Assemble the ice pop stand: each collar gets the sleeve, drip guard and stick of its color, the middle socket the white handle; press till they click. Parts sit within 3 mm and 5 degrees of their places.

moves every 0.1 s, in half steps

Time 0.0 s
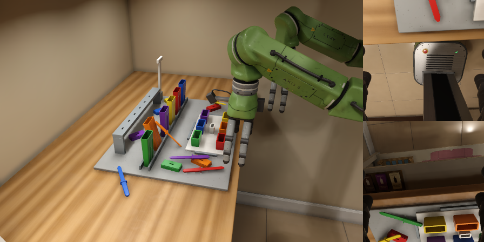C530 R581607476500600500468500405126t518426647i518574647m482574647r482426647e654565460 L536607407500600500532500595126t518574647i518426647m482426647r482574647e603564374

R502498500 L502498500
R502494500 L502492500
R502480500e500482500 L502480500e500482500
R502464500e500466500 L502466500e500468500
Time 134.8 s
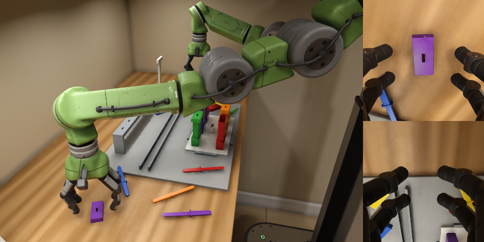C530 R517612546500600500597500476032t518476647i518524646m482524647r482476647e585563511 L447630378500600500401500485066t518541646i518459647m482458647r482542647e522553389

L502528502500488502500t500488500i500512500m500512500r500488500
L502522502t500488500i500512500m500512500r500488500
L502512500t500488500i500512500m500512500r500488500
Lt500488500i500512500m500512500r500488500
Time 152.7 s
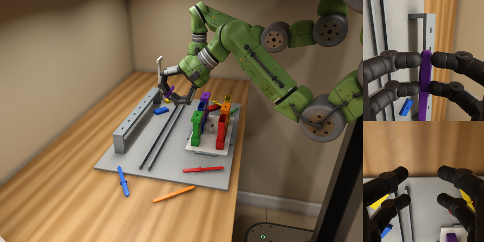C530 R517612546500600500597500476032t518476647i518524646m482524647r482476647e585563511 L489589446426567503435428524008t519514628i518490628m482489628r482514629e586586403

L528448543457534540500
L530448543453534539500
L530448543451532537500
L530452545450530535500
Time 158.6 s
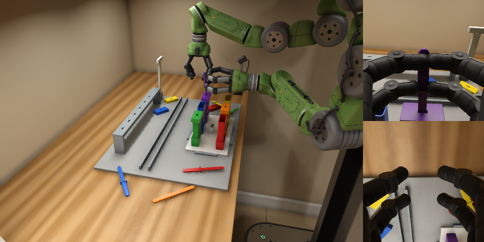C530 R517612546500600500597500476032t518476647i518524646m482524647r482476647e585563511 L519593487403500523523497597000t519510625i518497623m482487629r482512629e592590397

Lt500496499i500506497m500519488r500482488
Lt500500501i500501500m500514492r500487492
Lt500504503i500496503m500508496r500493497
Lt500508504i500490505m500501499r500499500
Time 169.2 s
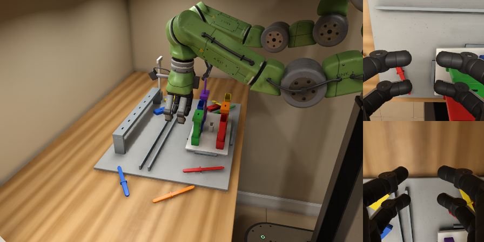C530 R517612547500600500597500476032t518476647i518524646m482524647r482476647e585563511 L495602431496600502525499597024t518520631i518480630m482480630r482520631e568563407

Re498502500 L447506389e457466479
L453506396
L459506406498500500500
L468506425
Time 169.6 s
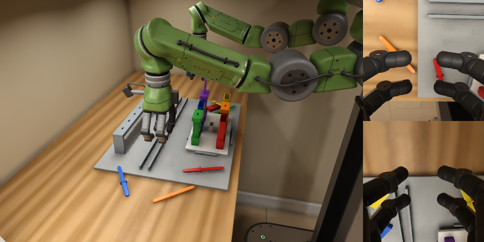C530 R517612546500600500597500476032t518476647i518524646m482524647r482476647e585563511 L484604408501600501525499597024t518520631i518480630m482480630r482520631e559558402

L474502446
L485502470
hold
L504500499
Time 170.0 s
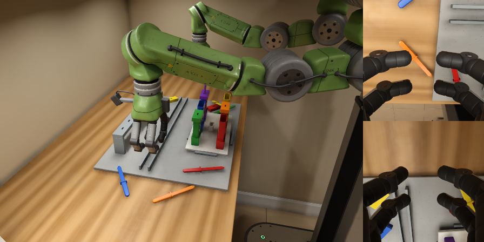C530 R517612546500600500597500476032t518476647i518524646m482524647r482476647e585563511 L480604400501600500525500597024t518520631i518480630m482480630r482520631e556557399

hold
hold
Rt500499500i500501500m500501500r500499500
Rt500488502i500512502m500512502r500488502
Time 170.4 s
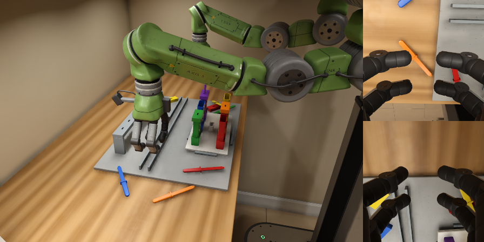C530 R517612546500600500597500476032t518476647i518524646m482525647r482475647e585563511 L481604400500600500525500597024t518520631i518480630m482480630r482520631e556557400

Rt500462501i500539501m500538501r500462501
Rt500439491i500563491m500562491r500438491
Rt500439479i500564480m500564480r500436480
Rt500460480i500544480m500544480r500456480
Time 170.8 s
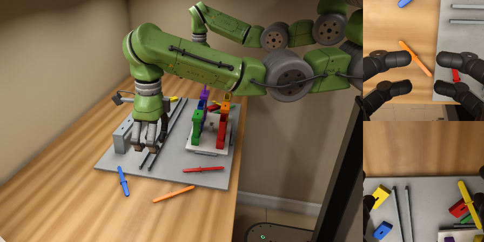C530 R517612546500600500597500476126t518417641i518581642m482581642r482419642e585563511 L481604400500600500525500597024t518520631i518480630m482480630r482520631e556557400

Rt500481486
hold
Rt500493494i500502498
Rt500499498m500501499r500499499
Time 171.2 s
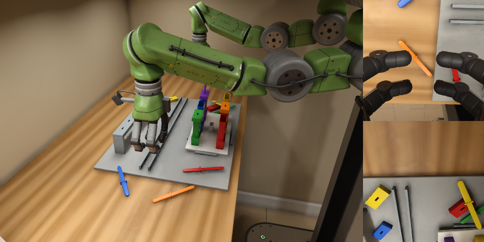C530 R517612546500600500597500476126t518398627i518602629m482602629r482398629e585563511 L481604400500600500525500597024t518520631i518480630m482480630r482520631e556557400

R498500500500502500500
R482502510500512500500
R461508519502524502500
R450516525504546501500 Le498490500
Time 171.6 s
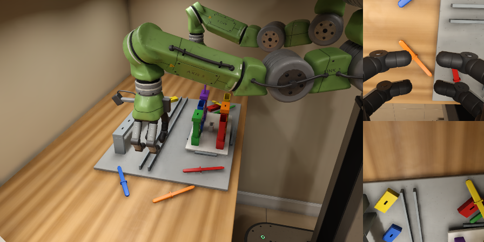C530 R513613548500600500595500467126t518399627i518602629m482602629r482398629e580563513 L481604400500600500525500597024t518520631i518480630m482480630r482520631e556557400

R446522526506568501500 L500500500
R448522525507576503500
R452520523508578507500
R454520522508578507500
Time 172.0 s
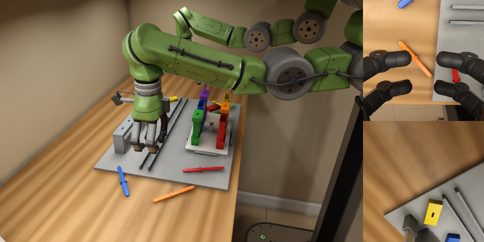C530 R501618554501600505564503424126t518399627i518602629m482602629r482398629e570564517 L480604401500600500525500597024t518520631i518480630m482480630r482520631e557556400

R453520520508576507500
R454522522508572507500
R456526522506564507500
R463528518506546507500
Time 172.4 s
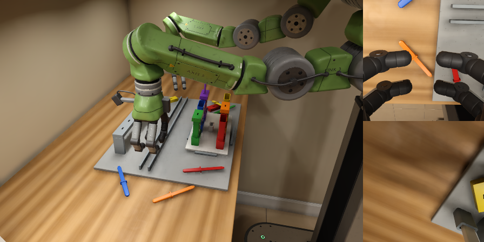C530 R491623559501600509516509402126t518399627i518602629m482602629r482398629e560562521 L481604400500600500525500597024t518520631i518480630m482480630r482520631e557556400

R476528513503528505500
R489518506501514504500
hold
hold
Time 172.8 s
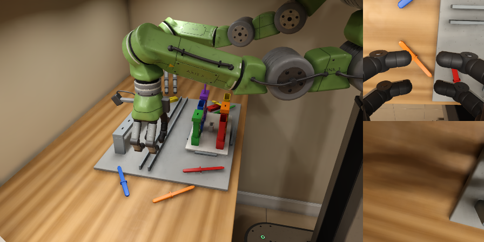C530 R487627561500600510503510401126t518399627i518602629m482602629r482398629e557560522 L480604401500600500525500597024t518520631i518480630m482480630r482520631e557556400

hold
hold
hold
R503512493
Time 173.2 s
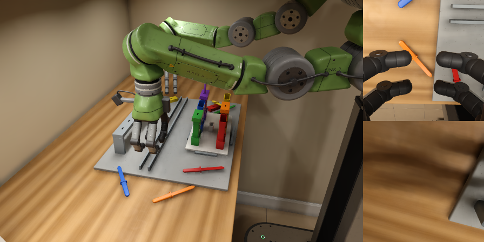C530 R487627561500599510503510401126t518399627i518602629m482602629r482398629e557561522 L481604400500600500525500597024t518520631i518480630m482480630r482520631e557556400

R502524489
R504526491
R503518495
R507508494500504500500
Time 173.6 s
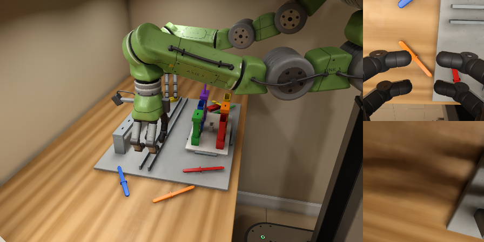C530 R487632560500600510503510401126t518399627i518602629m482603628r482398629e557562521 L481604400500600500525500597024t518520631i518480630m482480630r482520631e557556400

R513502493502512500500
R520502490502522500500
R525504484502528500500
R529502482502532500500
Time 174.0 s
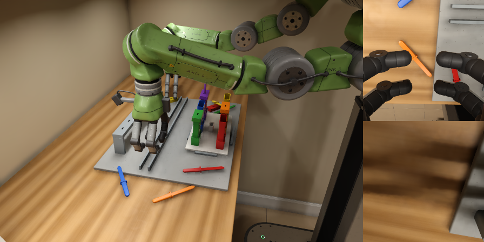C530 R490632558501600510489510401126t518399627i518602629m482603628r482398629e560565520 L481604401500600500525500597024t518520631i518480630m482480630r482520631e557556400

R528502480502532500500
R528502480502532500500m500499501
R528502478502532500500
R528500476502532500500
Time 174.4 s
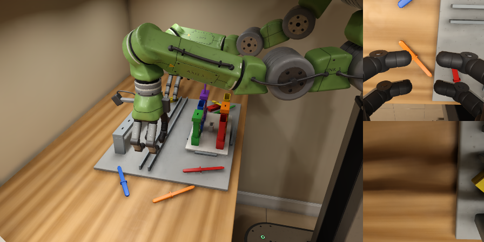C530 R496633554503600509466510407126t518399627i518602629m482603628r482398629e565569517 L481604400500600500525500597024t518520631i518480630m482480630r482520631e557556400

R527500474502534498500
R525502472502532498500
R524502470502532498500
R523502473502530498500m500498501
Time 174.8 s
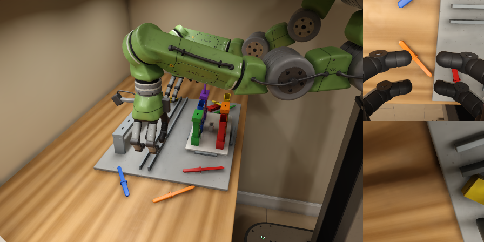C530 R501633548505600508444510418126t518399627i518602629m482603628r482398629e569573514 L481604400500600500525500597024t518520631i518480630m482480630r482520631e557556400

R519502475500526498500
R516502478500520498500
R513500485502514498500
R510492492
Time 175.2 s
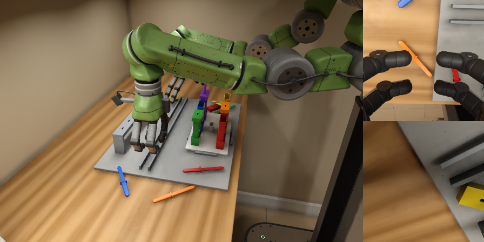C530 R504632544506600507431509428126t518399627i518602629m482601630r482398629e572575512 L481604400500600500525500597024t518520631i518480630m482480630r482520631e557556400

R508484498m500501499
R507476505502500498500
R508472507m500502498
R507482503
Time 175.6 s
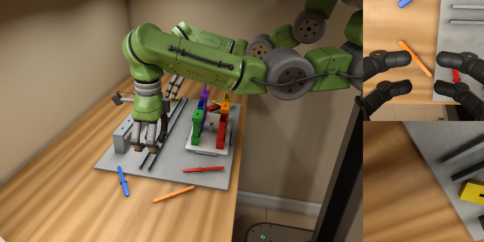C530 R505628544507599508431511429126t518399627i518602629m482600630r482398629e572574512 L481604400500600500525500597024t518520631i518480630m482480630r482520631e557556400

hold
R502498500m500503498
hold
hold
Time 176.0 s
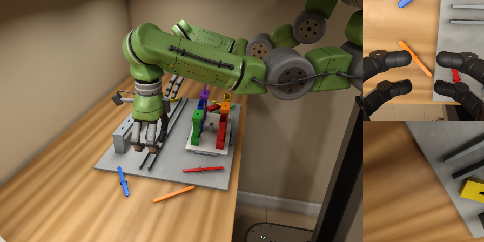C530 R505627545507599508431511429126t518399627i518602629m482602628r482398629e572573512 L481604400500600500525500597024t518520631i518480630m482480630r482520631e557556400

hold
R510470498498488500500
R520440496496470499500
R529420494495446497500
